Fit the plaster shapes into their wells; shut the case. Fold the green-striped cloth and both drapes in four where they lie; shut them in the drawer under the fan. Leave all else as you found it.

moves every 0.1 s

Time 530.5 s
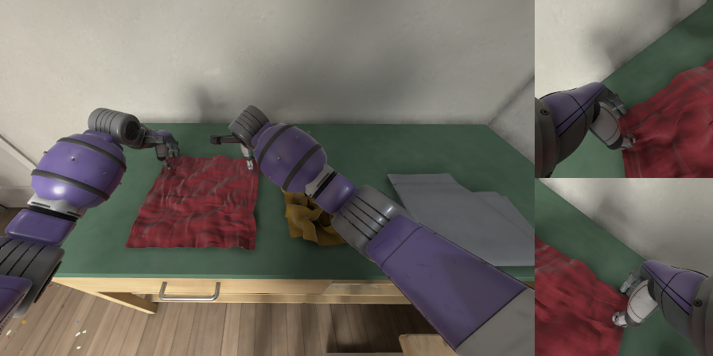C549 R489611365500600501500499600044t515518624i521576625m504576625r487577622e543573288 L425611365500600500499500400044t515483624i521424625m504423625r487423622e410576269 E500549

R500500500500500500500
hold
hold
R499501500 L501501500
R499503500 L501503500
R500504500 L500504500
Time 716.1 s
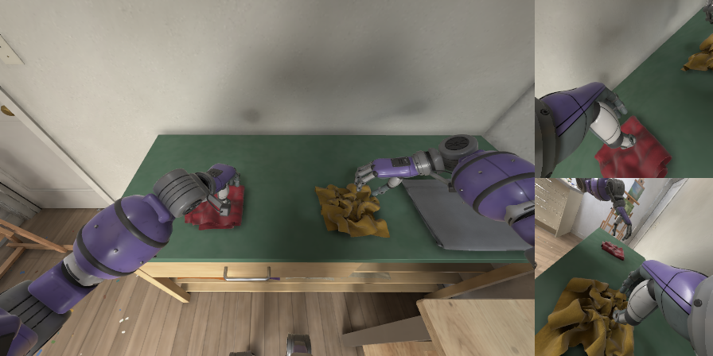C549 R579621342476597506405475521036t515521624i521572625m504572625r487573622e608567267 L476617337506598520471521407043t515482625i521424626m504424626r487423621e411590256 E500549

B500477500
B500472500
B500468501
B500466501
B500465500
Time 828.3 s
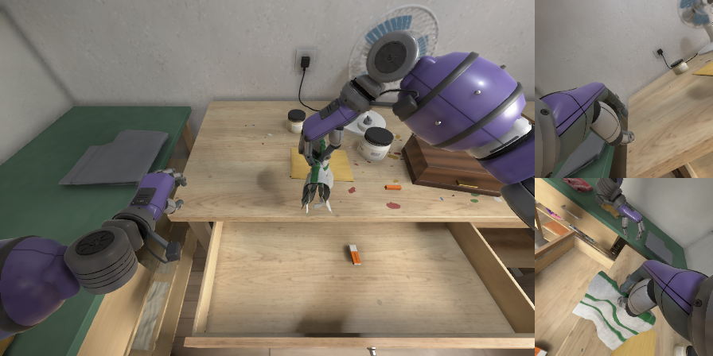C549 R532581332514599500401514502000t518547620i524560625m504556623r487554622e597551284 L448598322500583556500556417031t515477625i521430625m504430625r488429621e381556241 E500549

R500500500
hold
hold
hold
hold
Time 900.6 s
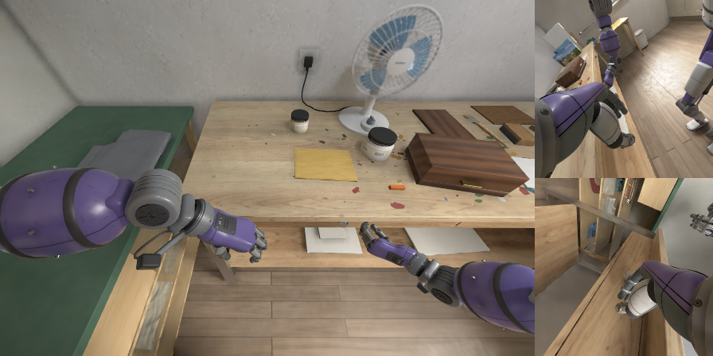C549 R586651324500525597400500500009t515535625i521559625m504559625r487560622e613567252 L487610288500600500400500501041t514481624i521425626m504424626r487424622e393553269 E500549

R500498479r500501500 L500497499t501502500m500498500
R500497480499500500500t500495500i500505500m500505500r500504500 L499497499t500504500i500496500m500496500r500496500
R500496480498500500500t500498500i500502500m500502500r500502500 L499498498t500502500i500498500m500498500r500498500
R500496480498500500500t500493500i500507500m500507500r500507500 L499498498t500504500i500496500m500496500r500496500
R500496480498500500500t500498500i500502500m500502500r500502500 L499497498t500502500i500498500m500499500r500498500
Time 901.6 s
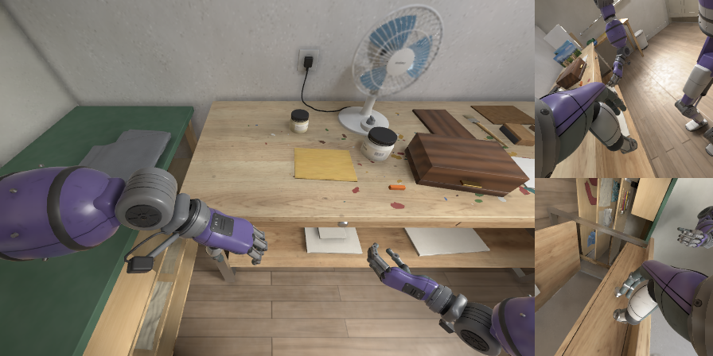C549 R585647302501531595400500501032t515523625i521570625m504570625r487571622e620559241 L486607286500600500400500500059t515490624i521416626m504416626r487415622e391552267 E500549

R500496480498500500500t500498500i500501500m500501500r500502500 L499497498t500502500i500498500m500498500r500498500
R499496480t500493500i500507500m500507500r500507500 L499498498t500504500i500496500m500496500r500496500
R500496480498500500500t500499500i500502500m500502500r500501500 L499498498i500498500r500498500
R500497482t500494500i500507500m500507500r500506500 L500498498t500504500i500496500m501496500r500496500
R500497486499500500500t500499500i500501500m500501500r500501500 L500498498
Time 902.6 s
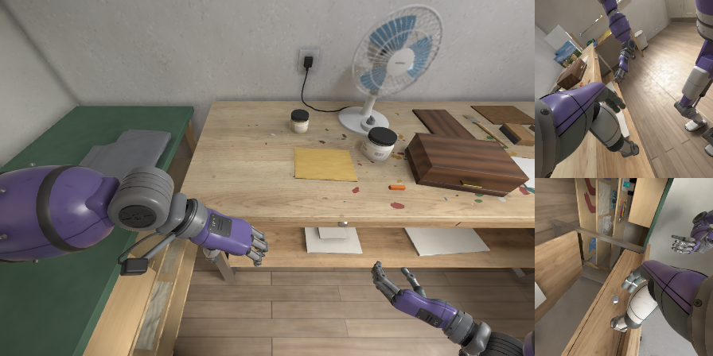C549 R585645289501535594400500501062t515509625i521585625m504585626r487586622e624553235 L485606285500600500400500501072t515497624i521410626m504410626r487409622e391551267 E500549

hold
hold
hold
hold
hold
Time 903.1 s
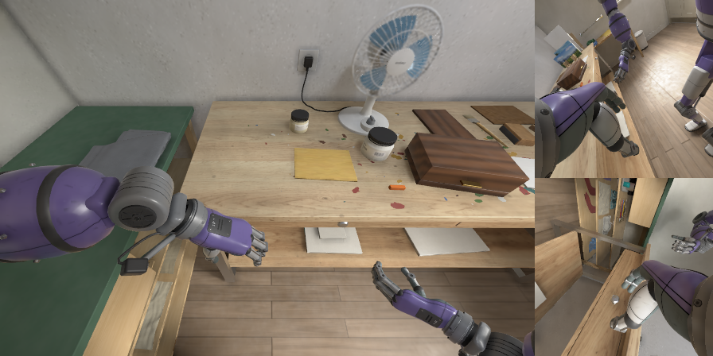C549 R585645289501535594400500501062t515509625i521585625m504585626r487586622e624553235 L485606285500600500400500500072t515497624i521410626m504410626r487409622e391551267 E500549

hold
hold
hold
hold
hold
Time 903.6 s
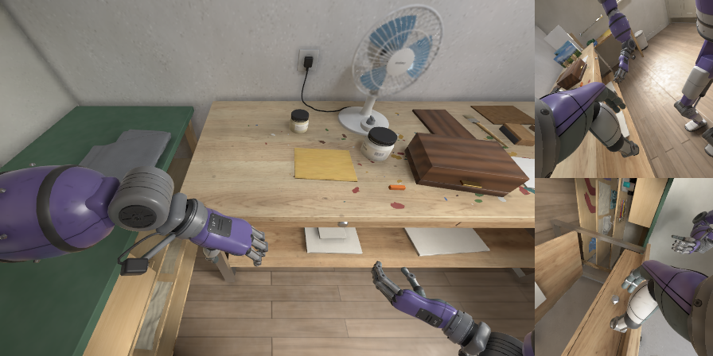C549 R585645289501535594400500501062t515509625i521585625m504585626r487586622e624553235 L485606285500600500400500500072t515497624i521410626m504410626r487409622e391551267 E500549

done
